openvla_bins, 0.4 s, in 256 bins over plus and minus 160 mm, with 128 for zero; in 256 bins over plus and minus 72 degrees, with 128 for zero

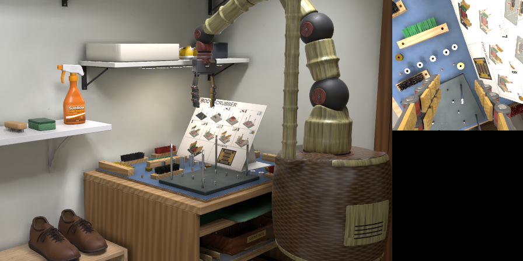R 34 -118 2205, 0 99 17, 92 -6 39, 60. Base. Camera 541, 1 -99 -17

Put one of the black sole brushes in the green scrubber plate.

128 158 133 128 128 128 115 128 128 128
